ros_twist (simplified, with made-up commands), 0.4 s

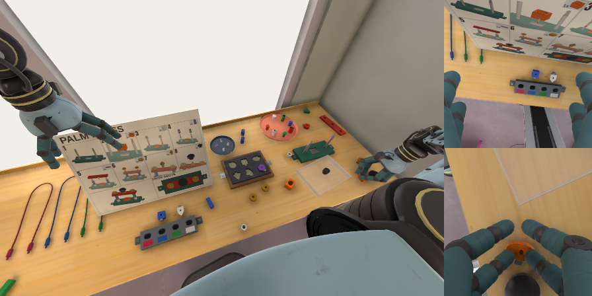R 179 -687 37, 13 31 -94, 93 -38 0, 7, tips 19 -11 131, 19 11 131, -19 15 131, -19 -12 131. L 478 154 318, 0 0 -100, 0 -100 0, 112, tips 19 66 131, 19 -66 131, -19 -66 131, -19 66 131. Base. Head -25 52. Camera 121 -33 633, 56 -26 -79, -42 -91 0

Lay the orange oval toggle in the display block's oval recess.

right_twist: {linear: {x: -0.037, y: 0.028, z: 0.000}, angular: {x: 0.00, y: 0.00, z: 0.00}}
right_gripper: {position: 0.000}
right_thumb: {thumb_x: 0.000, thumb_y: 0.003, thumb_z: 0.000}
right_index: {index_x: 0.000, index_y: -0.006, index_z: -0.003}
right_middle: {middle_x: 0.000, middle_y: -0.011, middle_z: -0.002}
right_ring: {ring_x: 0.000, ring_y: 0.007, ring_z: -0.002}
left_twist: {linear: {x: 0.000, y: 0.000, z: 0.000}, angular: {x: 0.00, y: 0.00, z: 0.00}}
left_gripper: {position: 0.112}
left_thumb: {thumb_x: 0.000, thumb_y: 0.000, thumb_z: 0.000}
left_index: {index_x: 0.000, index_y: 0.000, index_z: 0.000}
left_middle: {middle_x: 0.000, middle_y: 0.000, middle_z: 0.000}
left_ring: {ring_x: 0.000, ring_y: 0.000, ring_z: 0.000}
cmd_vel: {linear: {x: 0.000, y: 0.000}, angular: {z: 0.000}}
head: {pan: 0.00, tilt: 0.00}
